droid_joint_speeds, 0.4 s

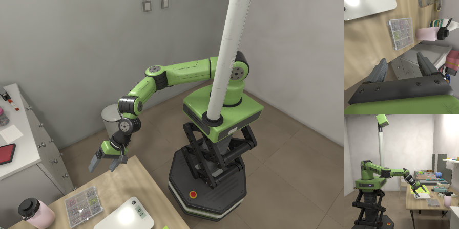R joints -54 99 90 77 53 -33 27, 50 611 135, 0 64 -77, -1 77 64, 80. Torso joints 179. Camera -430 599 817, 60 -40 -69, -54 -84 2

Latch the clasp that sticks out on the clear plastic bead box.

done
